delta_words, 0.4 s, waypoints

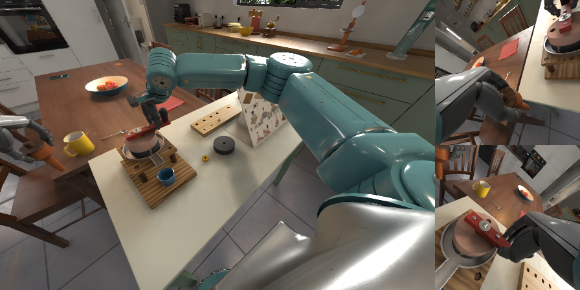R -219 310 409, -5 100 -5, -70 0 72, 18, tips 15 30 124, 20 63 126, 4 63 125. L -502 299 276, 0 100 0, 2 0 -100, 46, tips 15 -14 124, 21 -74 125, 4 -75 124. Base. Camera 493, 0 71 70, 100 0 0

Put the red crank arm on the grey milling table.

R left 1 up 7 near 1 tipaway 2 tipright 3 close 15t502522492i499483494m500493497 L right 0 close 15t502472494i499517496m500511497
